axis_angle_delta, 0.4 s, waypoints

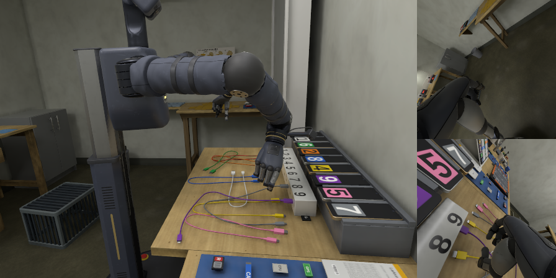R 437 -297 59, -17 7 -98, -39 -92 0, 8, tips 18 30 106, 18 63 108, 6 44 74, -10 40 66, -22 40 59. L 389 413 144, -18 -7 -98, 34 -94 0, 71, tips 15 12 123, 15 -104 124, 6 -43 74, -10 -40 67, -21 -39 60. Base. Camera 207 -1006 432, 7 96 -28, 99 -9 -5

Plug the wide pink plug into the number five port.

right position: -5.3 -11.4 -1.0; rotation: 0.05 0.12 -0.99 3.3; gripper: 0.8; thumb: 0.0 0.0 0.0; index: 0.0 0.0 0.0; middle: 0.0 0.0 0.0; ring: 0.0 0.0 0.0; little: 0.0 0.0 0.0
left gripper: 7.2; thumb: 0.0 0.0 0.0; index: 0.0 -0.2 0.0; middle: 0.0 0.0 0.0; ring: 0.0 0.0 0.1; little: 0.0 0.0 0.0
base: 0.0 0.0 0.0
